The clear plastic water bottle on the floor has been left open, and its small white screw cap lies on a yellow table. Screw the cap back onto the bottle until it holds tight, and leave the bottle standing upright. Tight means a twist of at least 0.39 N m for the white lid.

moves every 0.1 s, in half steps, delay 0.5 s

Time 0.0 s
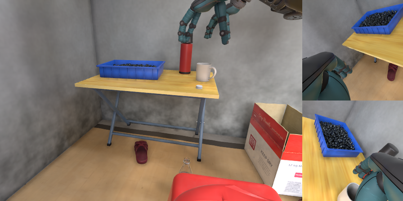C520 R575501467495600499443498582096t515488623i521606624m504606625r487607622e674467486 L537501385499600505577504436096t515512623i521394624m504394625r487393622e549492283

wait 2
Li501500500r500511501
Li502500500m501500500r500542494
Lm502500500r502563467
Lr503549448
Li501500500r502521457
Lr501502478
Lr500499492
hold
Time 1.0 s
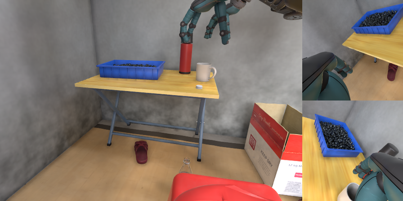C520 R575501467495600499443498582096t515488623i521606624m504606625r487607622e674467486 L537501385499600505577504436096t515512623i523395624m505394625r487425619e549492283

Lr500500499 B503500497
B513500489
B526500479
B539500468
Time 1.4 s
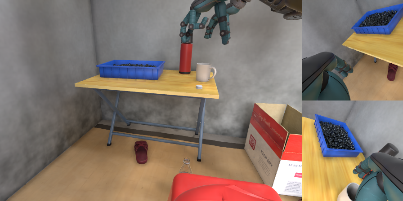C520 R575501467495600499443498582096t515488623i521606624m504606625r487607622e674467486 L537501385499600505577504436096t515512623i524395624m506394625r490460568e549492283

B549502459
B558504452
B564505447
B567507445
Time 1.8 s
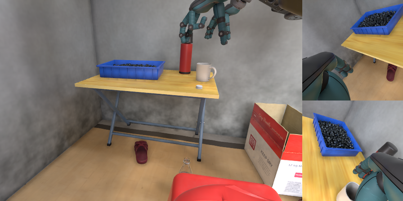C520 R576501468496600499445498583096t515488623i521606624m504606625r487607622e674467486 L536502387500600505576504435096t515512623i524395624m506394625r490460566e547492284

B566511445
B562513448
B555514452
B547513459
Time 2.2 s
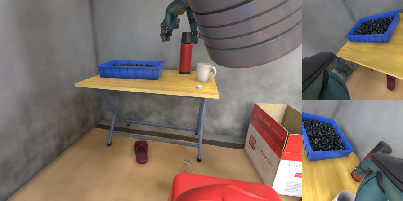C520 R570501481495600500455498589096t515488623i521606624m504606625r487607622e670467487 L521501405500600505567504426096t515512623i524395624m506394625r490460566e522492300

B536511467
B525509478
B512505489
hold
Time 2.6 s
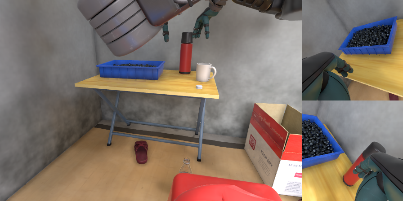C520 R563500497495600501471498596096t515488623i521606624m504606625r487607622e663467485 L501501430501600505554504416096t515512623i524395624m506394625r490460566e482492330

hold
hold
hold
hold
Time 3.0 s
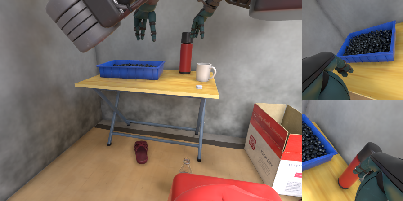C520 R561500502495600501478498597096t515488623i521606624m504606625r487607622e660467483 L495501440501600505548504412096t515512623i524395624m506394625r490460566e469492340

hold
hold
hold
hold
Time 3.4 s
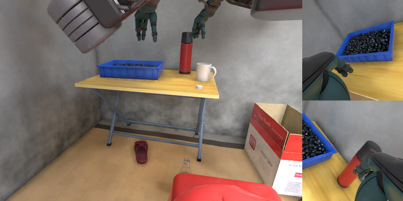C520 R562501501495600501478498597096t515488623i521606624m504606625r487607622e660467483 L496501439502600505548504412096t515512623i524395624m506394625r490460566e469492340

hold
R490518494496494505500 L502502501497498497500t500492501i500511501m500508500
R478540485493488508500 L504504500496496494500t500488501i500515501m500512500
R465564473488482515500 L508504501494494489500t500486501i500513500m500512500
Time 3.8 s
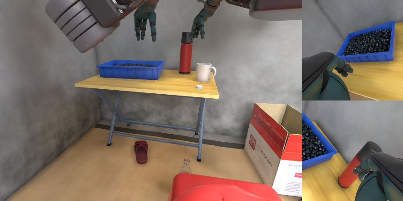C520 R562501501495600501478498597096t515488623i521606624m504606625r487607622e660467483 L496501439501600505548504412096t515512623i524395624m506394625r490460566e469492340

R455576463486478520500 L510506502491492486500t500488500i500511500m500512500
R451582450484474524500e510520485 L512506503489492485500t500488500i500505500m500512500
R451578440486474525500e504514491 L513504501488492487500t500494500i500505500m500505500
R452570431485474526500e501516492 L513502501488494487500t500496500i500503500m500505500
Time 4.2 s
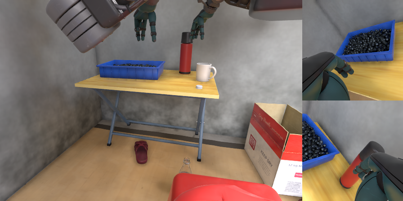C520 R559504500493600498474500597096t515488623i521606624m504606625r487607622e660468482 L496501439503600504549502413086t515505624i524405626m506401625r490460566e469492341

R450562424485474526500e496526494 L514504501490494487500t500493500i500505500r500500499
R453554419485474526500e496540488 L514504501489494489500t500498500i500501500r500501500
R455546413486474529500e500558474 L516506502491494490500t500492499i500505499m500505499r500500499
R457538408486476529500e501568466 L517506505493494491500t500502500i500499500m501500500r500500501
